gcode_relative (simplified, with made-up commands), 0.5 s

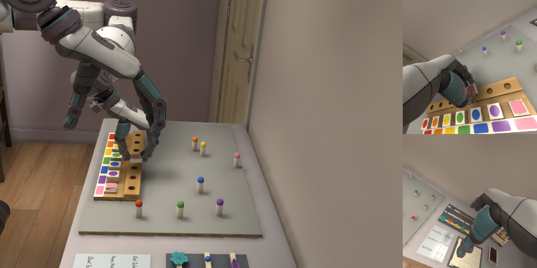R 616 -560 389, 0 0 -100, 100 0 0, 119, tips 21 -14 152, 30 130 154, 6 130 155. L 634 -126 85, 0 0 -100, -98 -21 0, 28, tips 21 -33 153, 33 -82 154, 9 -82 154. Base. Camera 691 -1271 722, 10 89 -44, 99 -7 8

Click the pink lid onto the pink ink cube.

T2 G91 G1 X-45.7 Y-80.5 Z-8.7 A0.0 B0.0 C-9.2 S13.5
